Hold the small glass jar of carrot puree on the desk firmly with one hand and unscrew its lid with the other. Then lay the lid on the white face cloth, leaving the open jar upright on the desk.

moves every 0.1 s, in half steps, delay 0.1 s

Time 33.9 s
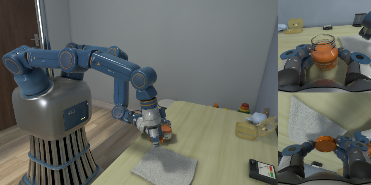C519 R518592396524596489506510599042t500468615i516532617m485533617e436533437 L530602429588511453453500412051t500538615i513465617m483464617e470537503

R504536472503530488500 L540498510
R503534480503528488500 L532504506
R500532487503524490500 L522510503
R499524496502518493500 L510512503
R499518498501512494500 L502510503
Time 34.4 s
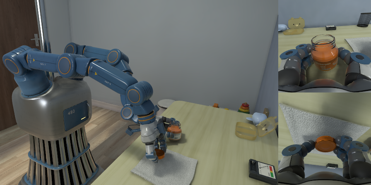C519 R519602389531594484534505594042t500468615i516532617m485533617e436537435 L539603430587511453452500412051t500538615i514465617m483464617e471541505

R500508500 L498506501
Rm500493498
hold
hold
R500502500t500505499i500496499m500495499 Lt500488497i499510497m502510497
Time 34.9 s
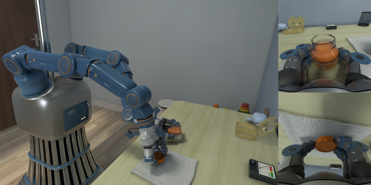C519 R519604389532593483539503592042t500468615i516532617m485533617e436537435 L540604430587511453453500412051t500538615i514465617m484464617e471543505

R500504500t500499500i499500500m500500499 L500498500t500499500i500501500m500501500
R500504500500502500500t500493500i500505500m500505500 Lt500501500i500499500m500499500
R498502501t500492500i500507500m500507500 Lt500501500i500498500m500499500
R494492502t500492501i500508501 Lt500501500i500498500m500498500
R491478504t500495500i500508501 L497498502t500502500i500497500m500498500
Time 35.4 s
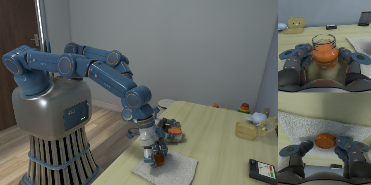C519 R519605388532593483540503592051t500462615i515535616m484537617e436537435 L540604430587511453453500412055t500541615i514463617m483462617e471543505

R483454511t500498500i500506501 L483496511t500509500i500491500m501490500
R474434515i500502500 L466492518t500516500i500486500m501486500
R460418523i500499500 L445484530t500516500i500484500m501485500
R452416526 L429476539t500510500i501488500
R455428524i500499500e471408527 L426466541t500504500
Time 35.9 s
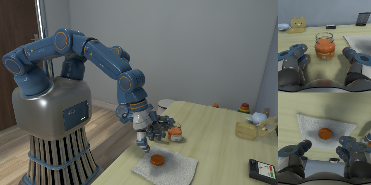C519 R512589392533593483539503592058t500459616i515540617m484539617e433514439 L531602435587511453452500412083t500555616i515450618m484449618e472537507

R466452518e479440521 L431460538
R482476509e488470511 L446462528
L462466519
L479480509
hold
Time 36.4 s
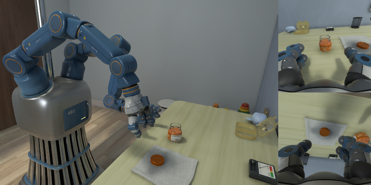C519 R506580395532593483539503592058t500459616i515540617m484539617e428499443 L516593443587511453452500412090t500557616i515445617m484445617e472523511

L500500500
hold
hold
hold
hold
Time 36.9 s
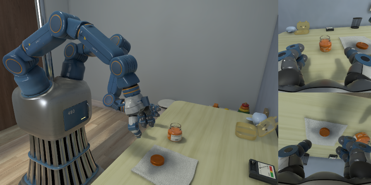C519 R506580395532593483540503592058t500459616i515540617m484539617e428500443 L516593443587511453453500412090t500557616i515445617m484445617e472523512

hold
hold
hold
hold
hold
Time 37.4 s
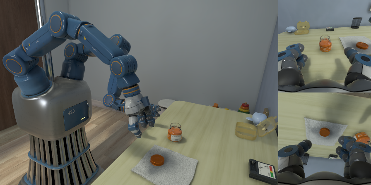C519 R506580395532593483540503592058t500459616i515540617m484539617e428500443 L516593443587511453453500412090t500557616i515445617m484445617e472523512

done
